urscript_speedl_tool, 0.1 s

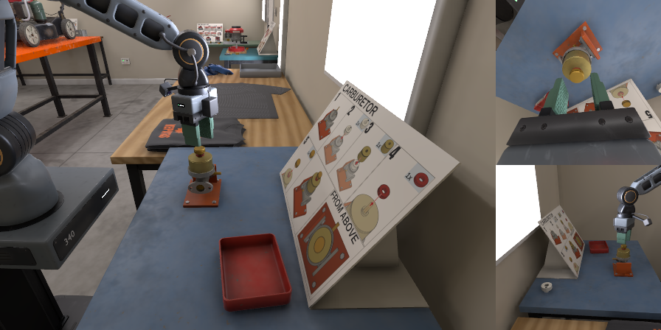R -113 268 624, 1 100 0, 47 0 89, 40. Camera 427, 0 48 88, 100 0 0

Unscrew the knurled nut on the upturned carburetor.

speedl(in_tool([0.002, -0.002, 0.071, 0.00, 0.00, 0.00]), a=5)
rq_move(148)
